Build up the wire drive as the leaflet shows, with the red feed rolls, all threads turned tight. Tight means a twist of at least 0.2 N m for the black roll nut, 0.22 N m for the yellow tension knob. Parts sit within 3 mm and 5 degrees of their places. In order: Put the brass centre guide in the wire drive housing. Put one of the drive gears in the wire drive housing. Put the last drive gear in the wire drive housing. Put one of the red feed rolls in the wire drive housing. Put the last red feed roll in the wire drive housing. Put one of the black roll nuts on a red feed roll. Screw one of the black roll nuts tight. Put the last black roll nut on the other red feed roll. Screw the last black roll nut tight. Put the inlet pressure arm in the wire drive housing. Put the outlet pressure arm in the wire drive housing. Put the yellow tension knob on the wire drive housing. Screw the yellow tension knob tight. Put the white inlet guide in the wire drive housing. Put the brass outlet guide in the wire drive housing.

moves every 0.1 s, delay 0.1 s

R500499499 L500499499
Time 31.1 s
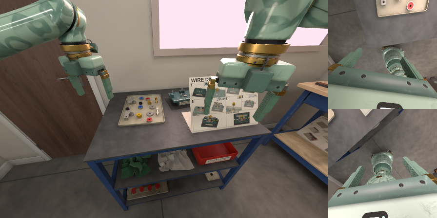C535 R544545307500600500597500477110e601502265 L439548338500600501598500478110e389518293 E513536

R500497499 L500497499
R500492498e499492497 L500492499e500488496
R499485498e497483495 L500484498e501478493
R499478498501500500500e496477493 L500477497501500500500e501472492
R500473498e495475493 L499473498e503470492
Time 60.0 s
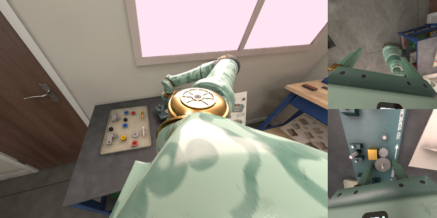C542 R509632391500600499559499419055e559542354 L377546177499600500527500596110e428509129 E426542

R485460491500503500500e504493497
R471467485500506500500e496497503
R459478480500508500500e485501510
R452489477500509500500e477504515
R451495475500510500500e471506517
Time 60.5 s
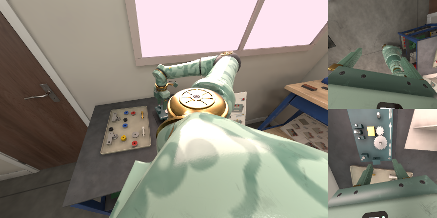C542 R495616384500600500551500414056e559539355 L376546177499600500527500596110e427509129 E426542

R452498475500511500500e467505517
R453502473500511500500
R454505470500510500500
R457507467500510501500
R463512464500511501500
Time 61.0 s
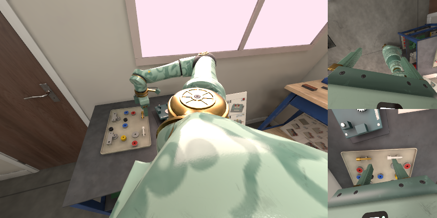C542 R470617370501600500533500406056e541542363 L376546177499600500527500596110e428509129 E426542

R469518462499510501500
R476528465499508501500
R482536473500507500500
R491535485500504500500
R497527494
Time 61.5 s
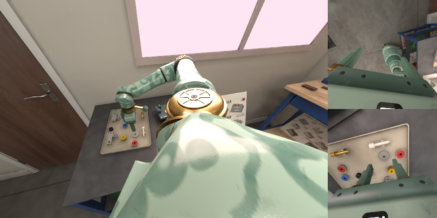C542 R456631353501600500518500402056e522546367 L376546177499600500527500596110e428509129 E426542

R501515499
hold
hold
hold
hold
R500507500
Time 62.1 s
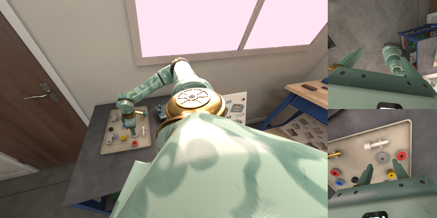C542 R456636353501600500518500402056e518548367 L376546177499600500527500596110e428509129 E426542

R500516500e493502500
R501522500e491503500
R501522500499501501500
R501519500
R500513500
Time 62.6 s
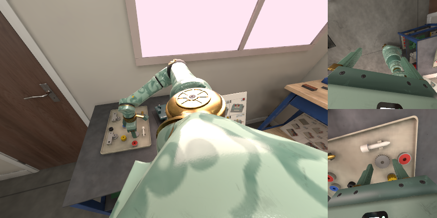C542 R456645353500600500518500402056e515550367 L377546177499600500527500596110e428509129 E426542

R500507499
hold
hold
hold
hold
hold
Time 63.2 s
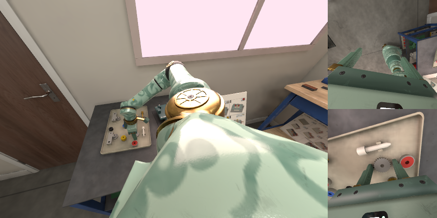C542 R456648353500600499517499402056e513551367 L376546177499600500527500596110e428509129 E426542

R500499500500500500460
R500499500500500500460
R501500500500500500460
R501500500500500500490
R501500500500500500490
R500500500500500500490
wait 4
R500489500
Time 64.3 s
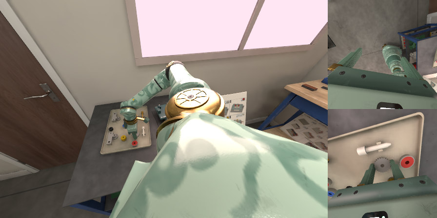C542 R456648353500600499517499402043e513551367 L376546177499600500527500596110e428509129 E426542

R500476500
R501461501
R504452503
R509451511501499500500
R515455520
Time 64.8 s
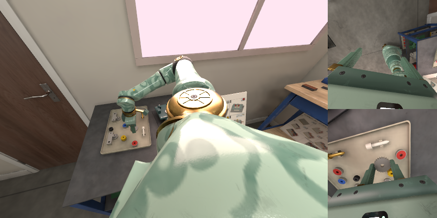C542 R457631354499600500517500402043e520547367 L376546177499600500527500596110e428509129 E426542

R523464530500499499500
R529474536
R532484540
R534489542
R537493540501499499500
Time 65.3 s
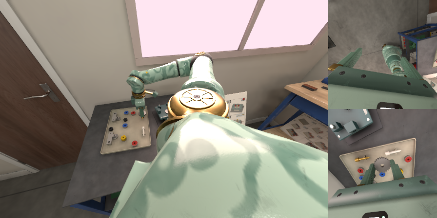C542 R470617371499600499519499402043e538542364 L376546177499600500527500596110e428509129 E426542

R540494537e529498489
R544495532500499500500e529500487
R547496527500499500500e530499485
R550498522
R551499518501499500500
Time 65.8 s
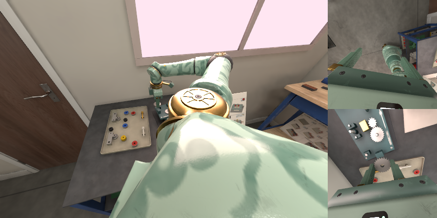C542 R493614388499600499521500402043e554541358 L376546177499600500527500596110e427509129 E426542

R552500515
R551502514500499499500e525497481
R550509513500499499500e519500484
R544516511e515504487
R529520507
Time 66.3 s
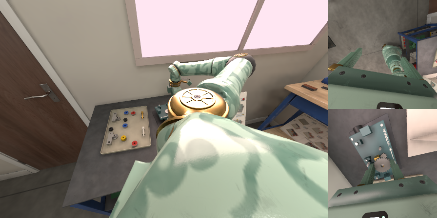C542 R520617396500600500522500403043e567539348 L376546177499600500527500596110e427508129 E426542

R514520504
R504513501
R500504500
hold
hold
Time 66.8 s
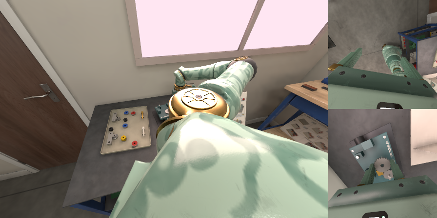C542 R525624397500600500522500403043e569542347 L376546177499600500527500596110e428509129 E426542

R500501500500496500500
R499503499499492500500
R499506499499491501500
R500508499500493501500
R500511500500496500500
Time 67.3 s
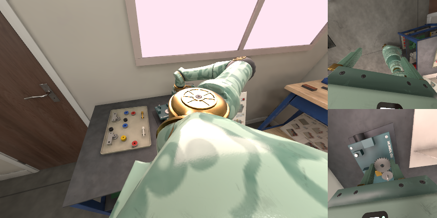C542 R525626397499600499532499405043e568542347 L376546177499600500527500596110e428509129 E426542

R500513500
R500514500
R500513500
R500510500e499506500
R500508499e500508500
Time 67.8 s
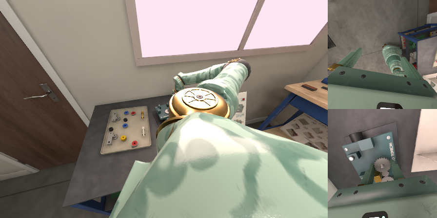C542 R525633397500600499534499406043e566543349 L376546177499600500527500596110e427509129 E426542

Re500505500
hold
hold
hold
R500501500500500500510
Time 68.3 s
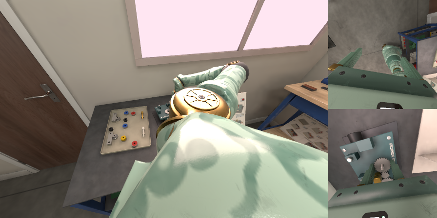C542 R525635397500600499534499406043e566546349 L376547177499600500527500596110e427509129 E426542

hold
hold
hold
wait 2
R501489500
R499477500500500500495
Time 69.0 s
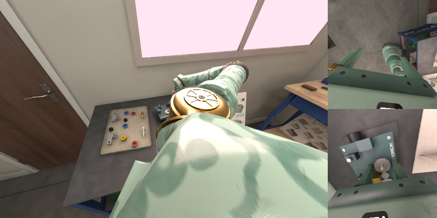C542 R525635397500600499534499406053e566546349 L376547177499600500527500596110e427509129 E426542

R491467499500499500500
R480464500
R466472501500498500500e488495510
R454484501500497500500e478501517
R447494502500496500500e469503522
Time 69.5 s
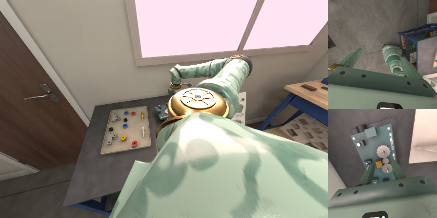C542 R517621397500600499536500407048e565541350 L376547177499600500527500596110e427509129 E426542

R446499502500496500500e464503523
R446502502500497500500e461504522
R447504501500497500500e459505521
R447505501500497500500e457505518
R447505502500496500500
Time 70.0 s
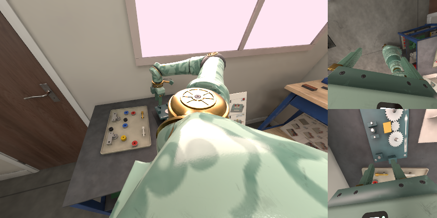C542 R489620398500600499542499409048e546542361 L376546177499600500527500596110e428509129 E426542

R447506502500496501500
R448507501501497501500
R448509501501497500500
R449512501501497500500
R452518502501497501500
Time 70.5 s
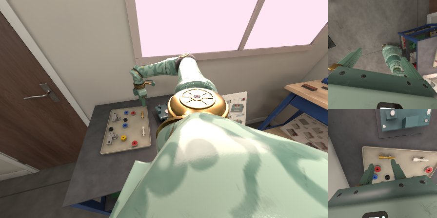C542 R461623399500600499547499412048e521545367 L376546177499600500527500596110e428509129 E426542

R459523502500497501500e450511495
R474525501
R489522501
R499514500
R501505500
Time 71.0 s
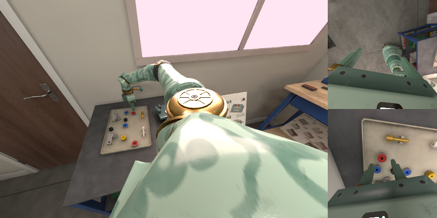C542 R444635400500600499550499414048e500551365 L376546177499600500527500596110e428509129 E426542

R501500500501500500500
hold
hold
R501508501
R501516501
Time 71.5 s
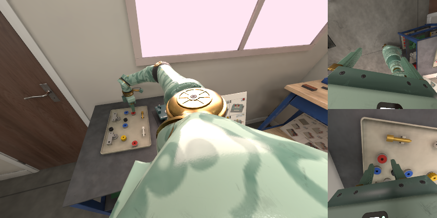C542 R444636400500600500550500414048e499551365 L376546177499600500527500596110e428509129 E426542

R500522500
R500523500
R500519500
R500513500
R501506500
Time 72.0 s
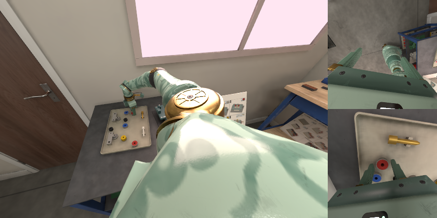C542 R444646400500600500551500414048e495557363 L376546177499600500527500596110e428509129 E426542

R501502500
hold
hold
R500499499500500500460
R500499500500500500460
R500500500500500500460
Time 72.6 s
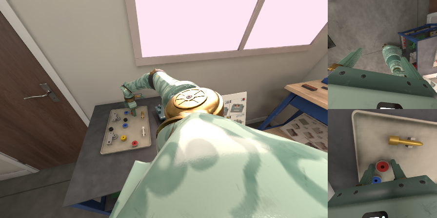C542 R444648400500600500551500414043e494558362 L376546177499600500527500596110e428509129 E426542

R500500500500500500490
R500500499500500500490
R500500499500500500490
hold
R501500500
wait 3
R500489500
R501476500
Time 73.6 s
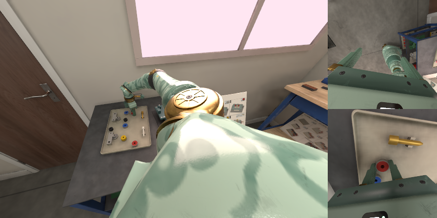C542 R444648400500600500551500414036e494558362 L376546177499600500527500596110e428509129 E426542

R502461500
R506452499
R518451498
R531457496500499500500
R543468494
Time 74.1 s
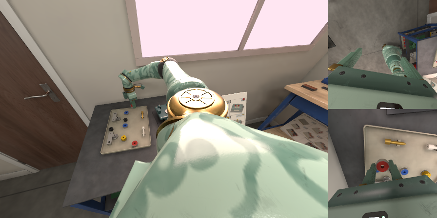C542 R449627400500600501551501414036e506548366 L376546177499600500527500596110e428509129 E426542

R549477493499499499500
R552484493499499499500
R553489492
R555492492500498500500
R556495492
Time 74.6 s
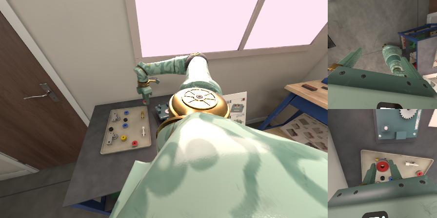C542 R474617396500600500552501415036e534543365 L376546177499600500527500596110e428509129 E426542

R556497492499499499500e548500481
R555499492499499499500e543501479
R553504493e542500476
R549510493500499500500e534499478
R533516495
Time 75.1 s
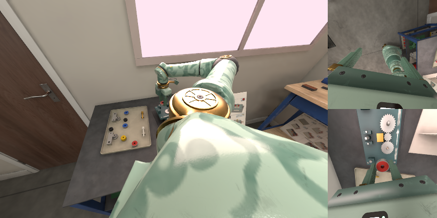C542 R502618392500600500554500416036e559543355 L376546177499600500527500596110e427509129 E426542

R517518497
R506513499
hold
hold
hold
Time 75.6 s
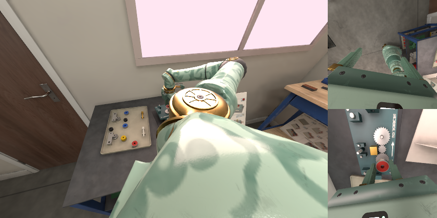C542 R509624391500600500555500416036e564543351 L376546177499600500527500596110e428509129 E426542

R500499500
hold
R499499501
hold
hold
hold
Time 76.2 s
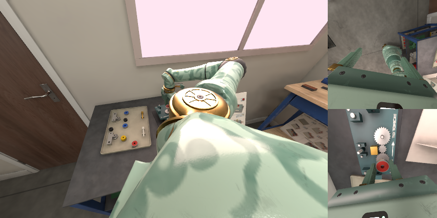C542 R509624391500600500555500416036e564543351 L376546177499600500527500596110e427509129 E426542

R500505499
R500512499499499500500
R500515499
R501515500
R501513500e497507502
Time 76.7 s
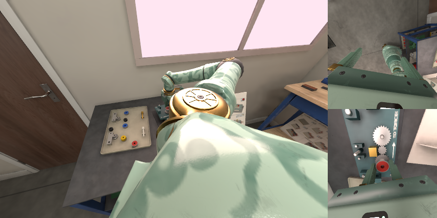C542 R509629391500600499555499417036e562544352 L376546177499600500527500596110e427509129 E426542

R501511500
R500506499
hold
hold
R500500500500500500510
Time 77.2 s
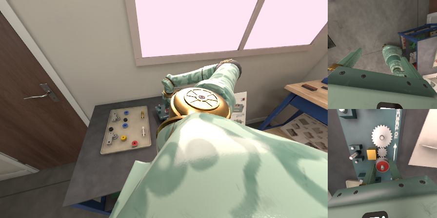C542 R509632391500600499555500417036e561545353 L376546177499600500527500596110e427509129 E426542

R500500500500500500509
hold
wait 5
R501500499
hold
hold
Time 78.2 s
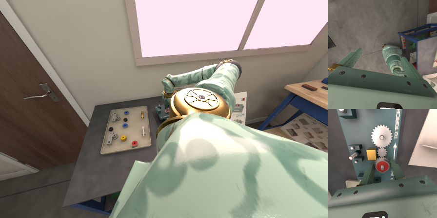C542 R509633391500600499555500417045e561545353 L376546177499600500527500596110e428509129 E426542

hold
R500489500
R499477499500501500503
R492468495500507500500
R482464490500513500500e500496500
R469471485500522500500e493502505
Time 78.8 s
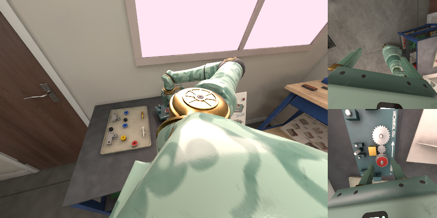C542 R508624390500600500552500415048e563543352 L376546177499600500527500596110e427509129 E426542

R458482480500529500500
R453492477499532500500
R452497476499533500500
R454500473500534500500
R456501471500535501500
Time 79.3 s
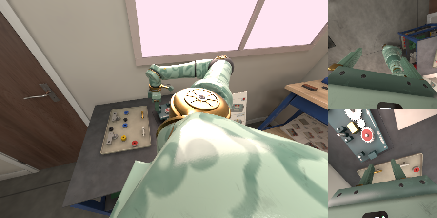C542 R487615380500600499504499400048e554544358 L377546177499600500527500596110e428509129 E426542

R460503466500536501500
R464505462499537501500
R470507458499536500500
R476509454499536500500
R482513452499535501500
